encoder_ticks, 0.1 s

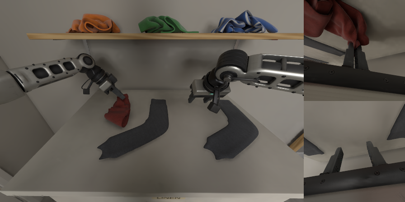R joints 107 50 -97 112 -109 76 -115, 522 -197 879, 57 -1 -82, 1 100 0, 55. L joints 97 36 -95 63 121 -67 134, 607 150 849, 19 -54 -82, 94 35 -1, 5. Torso joints 225. Base. Head 0 32. Camera 130 0 1120, 85 0 -53, 0 -100 0
3270,2620,942,3323,809,2911,741,55,3151,2453,971,2768,3421,1289,3569,5,225,0,0,2048,2047,2413

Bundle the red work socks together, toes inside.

3270,2620,942,3323,809,2911,742,55,3166,2501,972,2857,3402,1325,3613,5,225,0,0,2048,2047,2413
